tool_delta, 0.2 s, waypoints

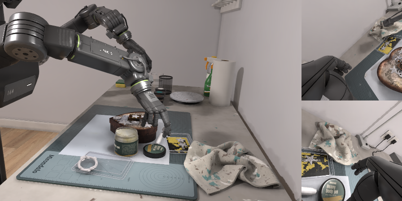R 28 309 717, 0 100 0, 74 0 -68, 81, tips 12 -11 103, 20 89 104, 5 83 105, -8 34 55, -18 33 50. L -49 179 995, 0 100 0, -99 0 12, 81, tips 13 10 103, 18 -89 104, 3 -90 105, -11 -90 102, -24 -88 86. Camera 397, 1 29 96, 100 -5 0

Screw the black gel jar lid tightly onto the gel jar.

R500501500500500498500t500500500i500501500m500506500r500500500l500500500 L501500499500500500500
